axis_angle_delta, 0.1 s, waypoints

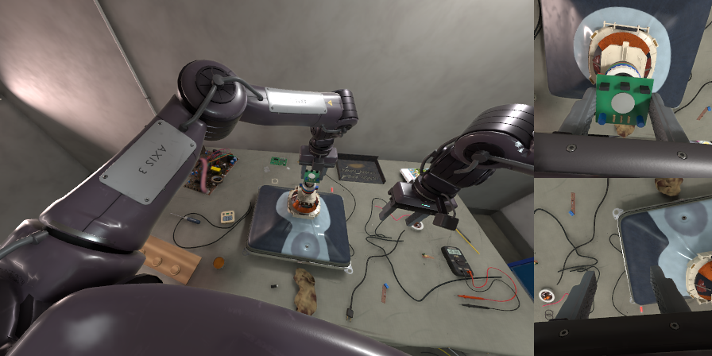R 436 -264 471, 0 0 -100, -1 100 0, 58. L 571 -28 428, 2 -1 -100, 13 -99 1, 55. Base. Head 15 50. Camera 123 19 915, 62 17 -77, 26 -97 0

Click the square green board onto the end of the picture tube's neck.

right position: 0.2 0.0 0.0; rotation: -0.27 0.38 0.89 0.6
left position: -0.1 -0.1 -1.3; rotation: 0.09 0.48 -0.87 1.2; gripper: 2.0
base: 0.0 0.0 0.0
head: 0.4 0.0
